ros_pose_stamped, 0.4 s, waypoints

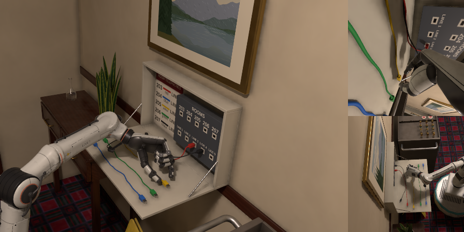R 599 185 33, 27 -80 -53, 95 32 0, 19, tips 21 38 176, 21 94 178, 9 62 105, -14 57 94, -31 56 84. Base. Camera 298 -845 821, 27 86 -44, 96 -26 7
pose: {position: {x: 0.5992, y: 0.1855, z: 0.0329}, orientation: {x: 0.509, y: 0.712, z: -0.283, w: 0.393}}
gripper: {position: 0.0186}
thumb: {thumb_x: 0.0212, thumb_y: 0.0381, thumb_z: 0.1763}
index: {index_x: 0.0212, index_y: 0.0939, index_z: 0.1775}
middle: {middle_x: 0.0091, middle_y: 0.0620, middle_z: 0.1052}
ring: {ring_x: -0.0139, ring_y: 0.0567, ring_z: 0.0935}
little: {little_x: -0.0306, little_y: 0.0558, little_z: 0.0843}
base: {forward: 0.0000, left: 0.0000, turn_left: 0.000}

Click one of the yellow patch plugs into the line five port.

pose: {position: {x: 0.5989, y: 0.1844, z: 0.0192}, orientation: {x: 0.503, y: 0.715, z: -0.281, w: 0.396}}
gripper: {position: 0.0119}
thumb: {thumb_x: 0.0213, thumb_y: 0.0432, thumb_z: 0.1763}
index: {index_x: 0.0214, index_y: 0.0887, index_z: 0.1778}
middle: {middle_x: 0.0089, middle_y: 0.0621, middle_z: 0.1050}
ring: {ring_x: -0.0139, ring_y: 0.0566, ring_z: 0.0932}
little: {little_x: -0.0304, little_y: 0.0559, little_z: 0.0842}
base: {forward: 0.0002, left: 0.0001, turn_left: 0.000}
